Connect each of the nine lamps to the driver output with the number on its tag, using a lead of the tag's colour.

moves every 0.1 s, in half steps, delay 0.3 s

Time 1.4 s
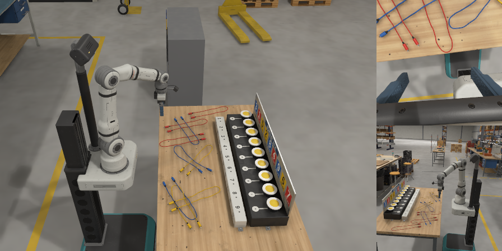C538 R471807685500600500500500400110e410714622

hold
B500500502
B501500507
B502500514
B503500525
B504500535
R498500501 B505500544
B506500553
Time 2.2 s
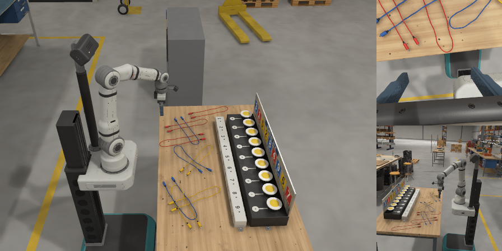C538 R470806686499600500502500400110e410714622

R498500501 B507501561
B508501571
B509501578
B509501586
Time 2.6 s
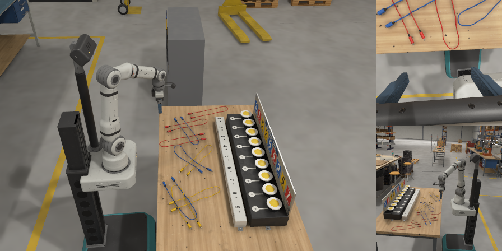C538 R465806694499600500512500401110e412714624

B510502593
R500500503 B511502599
R498500501 B511503606
B512504610
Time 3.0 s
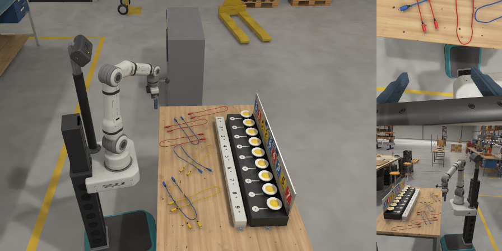C538 R454806705499600500528500404110e413714628

R500500500500498500500 B512505614
B513505615
B513506617
R498500501 B514507617
